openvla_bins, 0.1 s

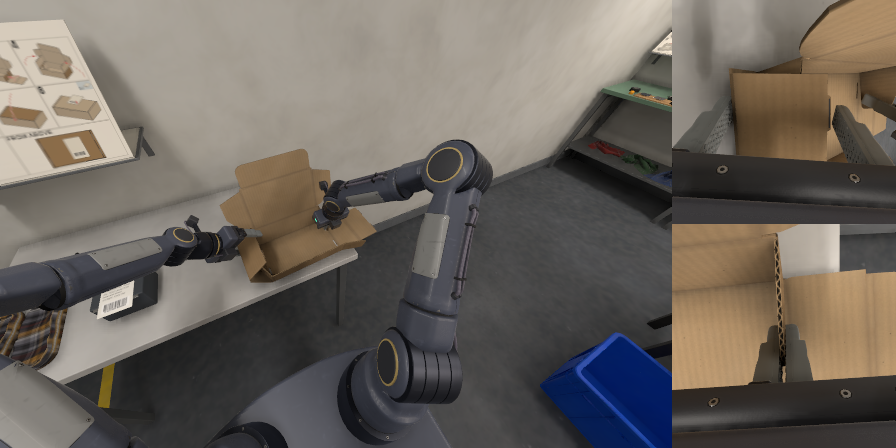R -35 6 848, -19 37 91, 87 -36 33, 3. L -276 61 729, 38 5 92, 73 -63 -27, 89. Base. Camera 664, 0 -67 -74

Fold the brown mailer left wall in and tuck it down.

128 128 128 128 128 128 8 130 126 128 128 128 128 137 128 128 128
